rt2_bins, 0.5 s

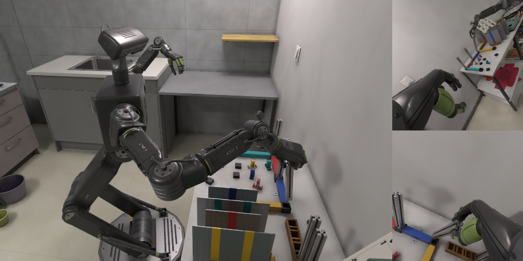R 601 -385 255, 26 20 -94, 94 -28 20, 18, tips 15 29 124, 24 60 126, 6 62 125, -10 43 56, -22 42 51. L 284 477 336, 22 -27 -94, -60 72 -35, 36, tips 15 -21 124, 24 -73 125, 6 -73 126, -10 -41 66, -22 -39 60. Base. Camera 182 -1022 793, 12 86 -50, 99 -14 0

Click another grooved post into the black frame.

0 128 129 127 129 126 128 247 128 128 128 128 128 128 128 128 128 128 128 128 128 128 128 128 128 128 128 128 128 158 128 128 128 128 128 128 128 128 128 128 128 128 128 128 128 128 128 128
